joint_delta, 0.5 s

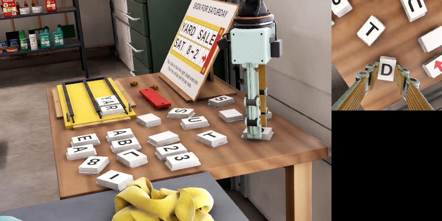R joints 14 68 49 0 63 -157, 1057 -259 29, 0 0 -100, 61 79 0, 43. Torso joints 69. Camera 587 -1341 456, 21 93 -30, 96 -25 -9

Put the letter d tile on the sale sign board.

R495460552500486575490
